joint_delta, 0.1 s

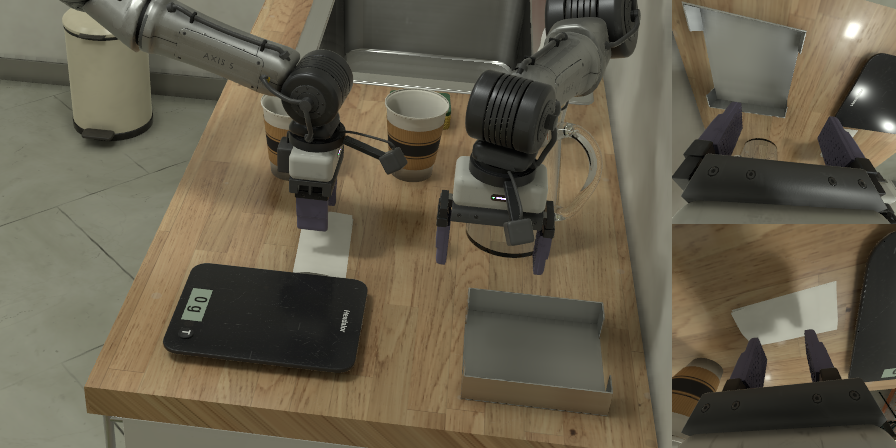R joints 35 18 -91 92 37 -75 -7, 311 -12 964, -2 2 -100, 100 -4 -2, 49. L joints 18 13 -21 87 18 -100 20, 488 204 1050, 0 0 -100, 0 -100 0, 94. Torso joints 682. Camera 1502 139 1756, -82 -9 -56, -13 99 4

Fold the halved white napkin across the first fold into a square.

R502494489492490497489500
